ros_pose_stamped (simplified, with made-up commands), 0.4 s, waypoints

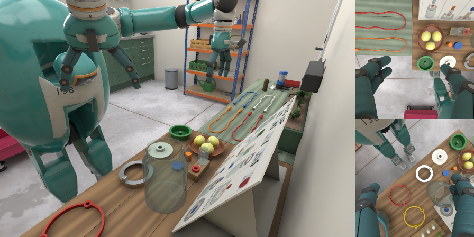R 371 -65 1090, -31 23 -92, 60 80 0, 126, tips 0 -75 146, 12 74 147, -12 74 147. L 468 348 1036, 0 0 -100, -4 -100 0, 90, tips 0 57 146, 12 -51 147, -12 -51 147. Base. Camera 740 -313 1221, -49 74 -47, 83 56 2
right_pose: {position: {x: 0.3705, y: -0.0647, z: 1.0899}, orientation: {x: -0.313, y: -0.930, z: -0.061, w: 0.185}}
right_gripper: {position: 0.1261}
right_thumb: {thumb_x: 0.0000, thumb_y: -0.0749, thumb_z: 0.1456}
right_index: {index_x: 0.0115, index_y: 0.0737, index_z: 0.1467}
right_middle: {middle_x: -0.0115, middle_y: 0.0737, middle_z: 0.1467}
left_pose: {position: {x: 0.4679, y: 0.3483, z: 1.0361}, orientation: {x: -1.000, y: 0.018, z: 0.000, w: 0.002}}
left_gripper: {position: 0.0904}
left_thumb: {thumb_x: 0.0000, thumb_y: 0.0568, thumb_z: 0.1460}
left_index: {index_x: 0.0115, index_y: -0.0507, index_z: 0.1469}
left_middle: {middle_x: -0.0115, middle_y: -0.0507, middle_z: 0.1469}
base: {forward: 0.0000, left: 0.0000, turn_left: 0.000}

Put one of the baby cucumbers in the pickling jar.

right_pose: {position: {x: 0.3697, y: -0.0950, z: 1.0263}, orientation: {x: -0.511, y: -0.787, z: -0.188, w: 0.290}}
right_index: {index_x: 0.0115, index_y: 0.0736, index_z: 0.1468}
right_middle: {middle_x: -0.0115, middle_y: 0.0736, middle_z: 0.1468}
left_pose: {position: {x: 0.4646, y: 0.3160, z: 0.9834}, orientation: {x: -1.000, y: -0.001, z: -0.001, w: 0.001}}
left_gripper: {position: 0.0670}
left_thumb: {thumb_x: 0.0000, thumb_y: 0.0441, thumb_z: 0.1460}
left_index: {index_x: 0.0115, index_y: -0.0393, index_z: 0.1469}
left_middle: {middle_x: -0.0115, middle_y: -0.0393, middle_z: 0.1469}
base: {forward: -0.0003, left: 0.0001, turn_left: 0.000}
